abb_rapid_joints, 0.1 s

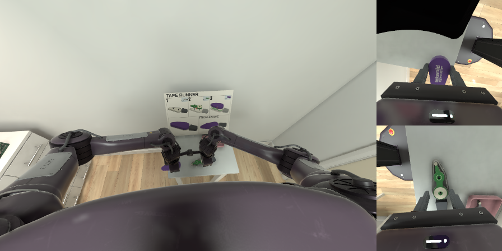R joints 28 34 -65 93 -73 -47 35, 342 -122 37, -1 0 -100, 100 9 -1, 50. L joints 55 23 -99 96 -69 -34 74, 325 48 60, 0 0 -100, -100 -9 0, 52. Torso joints 873. Base. Head -6 57. Camera 124 -6 790, 53 -5 -84, -10 -99 0
T_ROB_R: MoveAbsJ [28.4,34.1,-65.0,93.3,-72.8,-47.4,35.2], vmax, fine, tool0;
T_ROB_R: g_MoveTo 50.2;
T_ROB_L: MoveAbsJ [55.3,23.2,-99.3,95.5,-68.6,-33.8,73.7], vmax, fine, tool0;
T_ROB_L: g_MoveTo 51.6;
Set_torso [872.9];
Set_base [0.0,0.0,0.0];
Set_head [-5.8,57.3];

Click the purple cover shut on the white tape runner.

T_ROB_R: MoveAbsJ [32.2,38.8,-66.3,98.7,-76.8,-43.4,40.1], vmax, fine, tool0;
T_ROB_L: MoveAbsJ [56.6,15.4,-99.2,88.0,-69.7,-31.5,74.8], vmax, fine, tool0;
T_ROB_L: g_MoveTo 38.4;
